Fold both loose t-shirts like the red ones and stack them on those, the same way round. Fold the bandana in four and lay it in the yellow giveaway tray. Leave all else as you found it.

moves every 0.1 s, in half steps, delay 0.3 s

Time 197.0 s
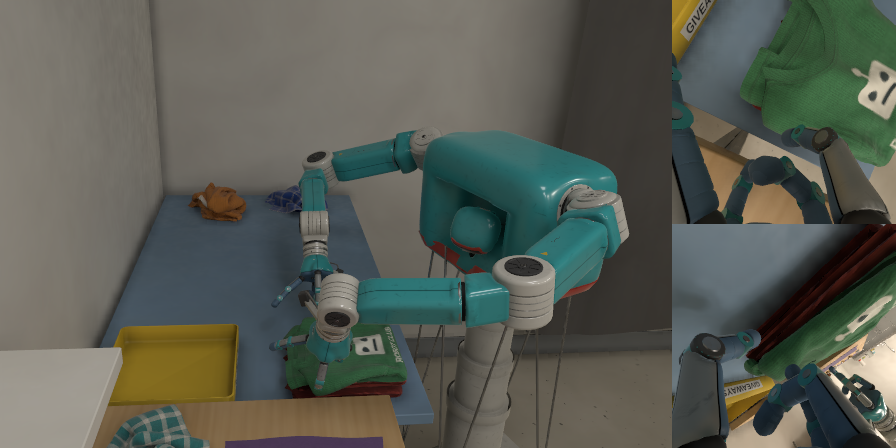C522 R500679551508569428508428432034t500463623i483500579m500511623r402500606e498629660 L505669487489589544518458589036t500506620i599500606m500457623r517500579e582612459

R502498499498500501500 L499496509487522505500
R502500499 L499496509486522508500
L501498508488524507500
L502498506488524507500
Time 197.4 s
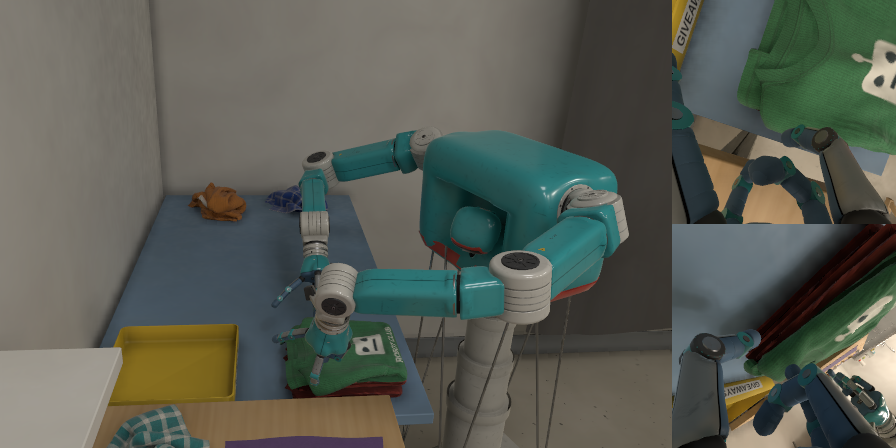C522 R500680550508569428508427432034t500463623i483500579m500511623r402500606e498630660 L505669488491593536536470588036t500506620i599500606m500457623r517500579e580610460

R502498499 L501498508488524507500
L501498508488526507500
R502500499 L501498508489526504500
R502500499497500499500 L500500506489526504500
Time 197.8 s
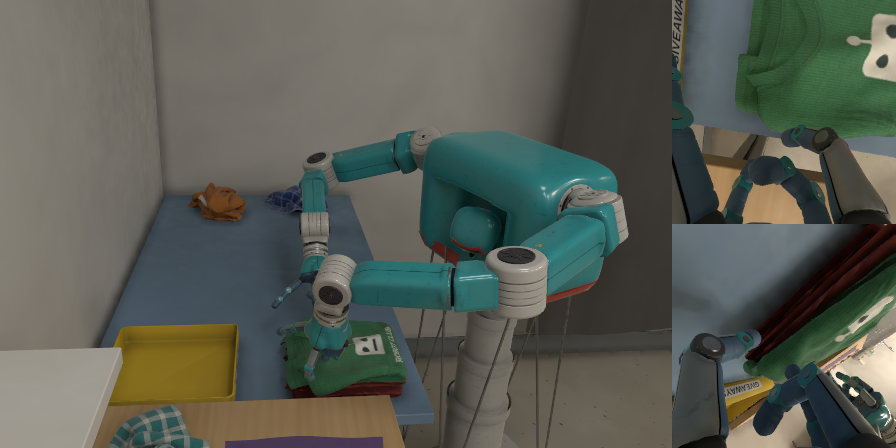C522 R500680550508568427508427432034t500463623i483500579m500511623r402500606e498630660 L504669490492596528552480583036t500506620i599500606m500457623r517500579e579609461

L500500506490528506500
R502498499 L501502508488532507500
L501504508488532509500
R502500499 L501504508488532509500
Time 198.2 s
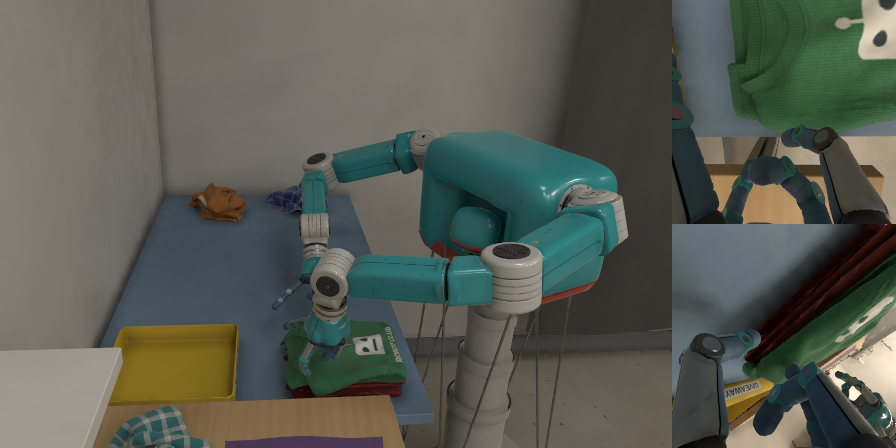C522 R500680550509568427508426433034t500463623i483500579m500511623r402500606e498631660 L504670491493597521569489572036t500506620i599500606m500457623r517500579e578608462

R502500499498502501500 L502506506490534506500
R502500499 L502508506490534506500
R501500497 L502510506490532506500
R503500497 L503510507491530505500
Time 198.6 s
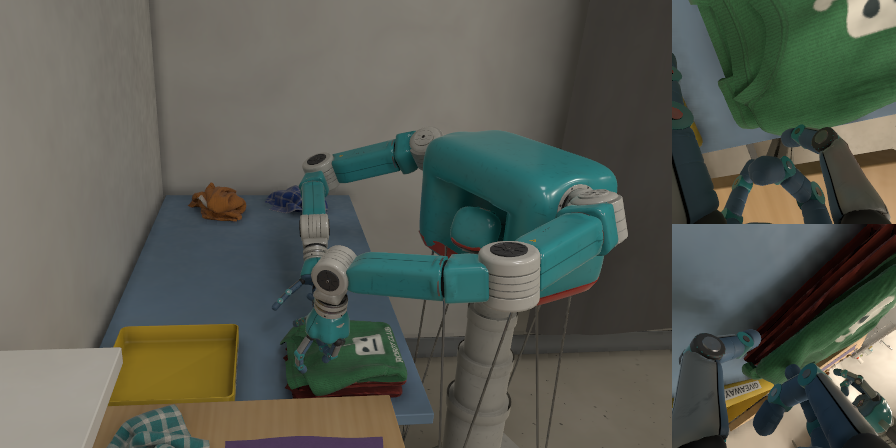C522 R501681549508567427508426433034t500463623i483500579m500511623r402500606e498631660 L504671492492598515583499555036t500506620i599500606m500457623r517500579e577608463

R503502497 L500510506491526505500
R503502497498500501500 L501510504493524505500
R502502495 L501512504495520504500
R502502495 L501512504494516502500
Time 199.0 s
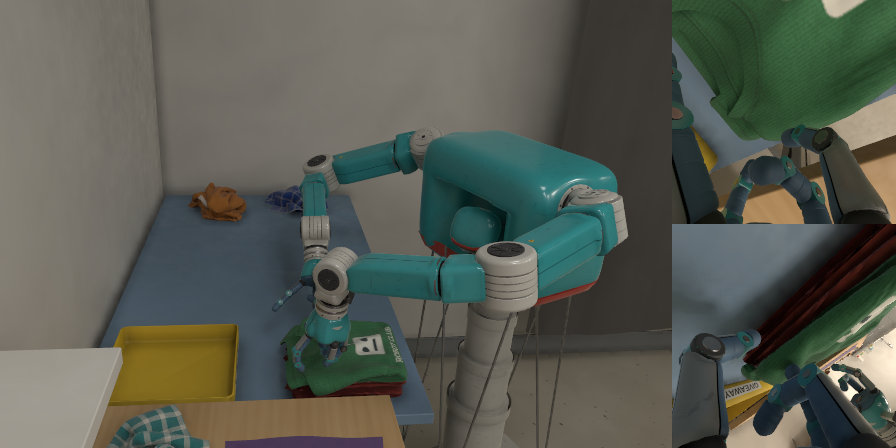C522 R501682549508567426507426433034t500463623i483500579m500511623r402500606e499632659 L504674493490599510595506532036t500506620i599500606m500457623r517500579e576608464

R502502495497500499500 L501510504496512501500
R501502497 L501510502498510501500
R503500497 L503512501500508500500
R502502495 L503512501500506500500
